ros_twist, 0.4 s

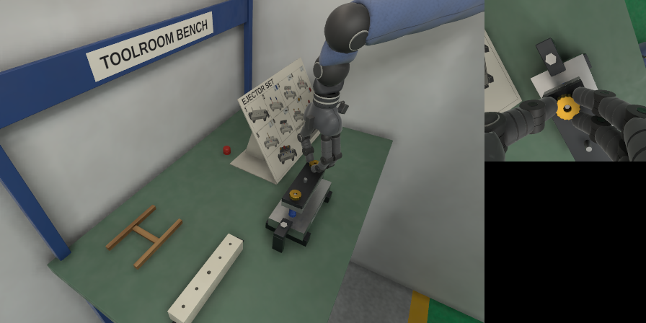R 672 -345 145, -1 0 -100, -94 34 1, 16, tips 0 -20 176, 15 18 177, -15 19 178. Base. Camera 419 265 655, 50 -59 -63, -77 -64 -1

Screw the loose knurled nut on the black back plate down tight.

twist: {linear: {x: -0.005, y: -0.004, z: 0.000}, angular: {x: 0.00, y: 0.00, z: -1.81}}
gripper: {position: 0.001}
thumb: {thumb_x: 0.000, thumb_y: 0.000, thumb_z: 0.000}
index: {index_x: 0.000, index_y: -0.003, index_z: 0.000}
middle: {middle_x: 0.000, middle_y: -0.003, middle_z: -0.002}
cmd_vel: {linear: {x: 0.000, y: 0.000}, angular: {z: 0.000}}
